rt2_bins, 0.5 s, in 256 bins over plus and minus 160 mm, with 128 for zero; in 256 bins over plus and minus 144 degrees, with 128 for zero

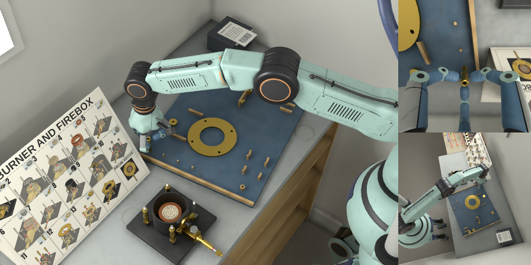R 626 276 55, 1 0 -100, 50 87 0, 24, tips 0 -20 133, 17 10 133, -17 10 133. Base. Camera -48 901 1229, 39 -49 -78, -79 -61 0

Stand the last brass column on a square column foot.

0 128 128 128 128 128 128 236 128 133 127 123 125 128 134 125 128 128 128 128
